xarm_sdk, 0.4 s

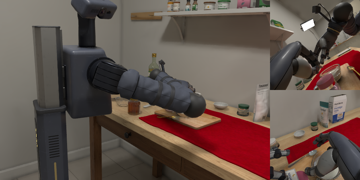R 570 35 892, 51 50 -70, 78 -60 14, 70, tips 15 4 124, 24 89 125, 6 90 125, -10 40 66, -21 39 60. L 527 121 889, 17 -85 -50, -13 49 -86, 0, tips 12 -38 123, 20 -49 123, 5 -50 123, -13 -110 121, -30 -107 101. Base. Camera -241 -1083 1230, 42 88 -23, 90 -43 2
right.set_servo_cartesian([570.2, 34.8, 891.8, 168.4, -44.5, 60.5])
right.set_gripper_position(624)
right.move_thumb(14.7, 4.1, 124.3)
right.move_index(23.7, 89.2, 125.4)
right.move_middle(6.1, 89.9, 125.2)
right.move_ring(-9.6, 40.2, 65.7)
right.move_little(-21.0, 39.4, 59.6)
left.set_servo_cartesian([526.6, 120.5, 889.3, -120.1, -1.7, -167.7])
left.set_gripper_position(0)
left.move_thumb(12.3, -38.3, 123.2)
left.move_index(19.9, -48.6, 123.4)
left.move_middle(5.0, -50.2, 123.3)
left.move_ring(-12.5, -109.8, 120.9)
left.move_little(-29.6, -107.1, 100.6)
base.move(0.0, 0.0, 0.0)

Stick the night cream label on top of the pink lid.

right.set_servo_cartesian([572.4, 38.9, 887.3, 168.4, -44.5, 60.5])
right.move_thumb(14.5, 3.6, 124.3)
right.move_index(24.4, 89.4, 125.3)
right.move_middle(6.3, 89.7, 125.4)
right.move_ring(-9.7, 40.2, 65.6)
right.move_little(-21.6, 39.3, 59.5)
left.set_servo_cartesian([527.4, 116.7, 882.7, -120.4, -3.1, -167.8])
left.move_thumb(14.5, -48.1, 119.8)
left.move_index(19.8, -42.8, 120.8)
left.move_middle(5.0, -44.6, 120.1)
left.move_ring(-12.5, -109.1, 120.9)
left.move_little(-29.7, -107.7, 100.2)
